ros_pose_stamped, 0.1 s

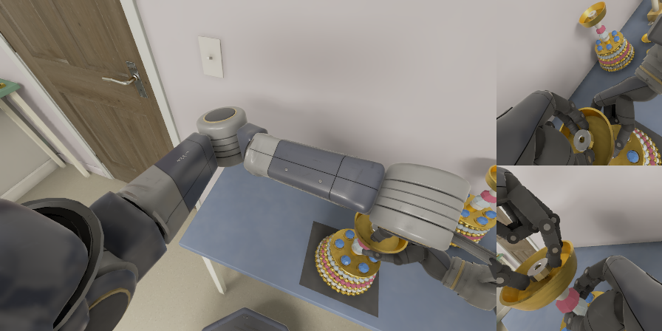R 369 -152 147, -24 88 -41, 97 26 0, 21, tips 17 29 124, 23 63 125, 7 67 125, -10 41 57, -22 41 52. L 366 -147 231, 0 0 -100, -92 40 0, 26, tips 16 -24 124, 24 -65 126, 6 -66 125, -10 -40 66, -21 -39 60. Base. Camera 105 26 628, 60 23 -76, 36 -93 0
right_pose: {position: {x: 0.3691, y: -0.1522, z: 0.1471}, orientation: {x: -0.510, y: -0.665, z: -0.332, w: 0.432}}
right_gripper: {position: 0.0214}
right_thumb: {thumb_x: 0.0171, thumb_y: 0.0285, thumb_z: 0.1240}
right_index: {index_x: 0.0227, index_y: 0.0629, index_z: 0.1248}
right_middle: {middle_x: 0.0067, middle_y: 0.0670, middle_z: 0.1251}
right_ring: {ring_x: -0.0096, ring_y: 0.0414, ring_z: 0.0568}
right_little: {little_x: -0.0217, little_y: 0.0415, little_z: 0.0516}
left_pose: {position: {x: 0.3656, y: -0.1469, z: 0.2311}, orientation: {x: -0.547, y: 0.837, z: 0.002, w: 0.001}}
left_gripper: {position: 0.0264}
left_thumb: {thumb_x: 0.0155, thumb_y: -0.0242, thumb_z: 0.1241}
left_index: {index_x: 0.0245, index_y: -0.0649, index_z: 0.1258}
left_middle: {middle_x: 0.0059, middle_y: -0.0663, middle_z: 0.1252}
left_ring: {ring_x: -0.0097, ring_y: -0.0404, ring_z: 0.0661}
left_little: {little_x: -0.0213, little_y: -0.0388, little_z: 0.0598}
base: {forward: 0.0000, left: 0.0000, turn_left: 0.000}

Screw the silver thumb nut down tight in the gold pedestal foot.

right_pose: {position: {x: 0.3685, y: -0.1524, z: 0.1456}, orientation: {x: -0.510, y: -0.666, z: -0.331, w: 0.431}}
right_gripper: {position: 0.0064}
right_thumb: {thumb_x: 0.0145, thumb_y: 0.0423, thumb_z: 0.1201}
right_index: {index_x: 0.0225, index_y: 0.0576, index_z: 0.1231}
right_middle: {middle_x: 0.0059, middle_y: 0.0575, middle_z: 0.1221}
right_ring: {ring_x: -0.0106, ring_y: 0.0423, ring_z: 0.0559}
right_little: {little_x: -0.0217, little_y: 0.0424, little_z: 0.0507}
left_pose: {position: {x: 0.3652, y: -0.1462, z: 0.2303}, orientation: {x: -0.377, y: 0.926, z: 0.002, w: 0.001}}
left_gripper: {position: 0.0103}
left_thumb: {thumb_x: 0.0155, thumb_y: -0.0334, thumb_z: 0.1226}
left_index: {index_x: 0.0234, index_y: -0.0610, index_z: 0.1242}
left_middle: {middle_x: 0.0060, middle_y: -0.0634, middle_z: 0.1237}
left_ring: {ring_x: -0.0097, ring_y: -0.0404, ring_z: 0.0641}
left_little: {little_x: -0.0209, little_y: -0.0388, little_z: 0.0578}
base: {forward: 0.0001, left: 0.0000, turn_left: 0.000}
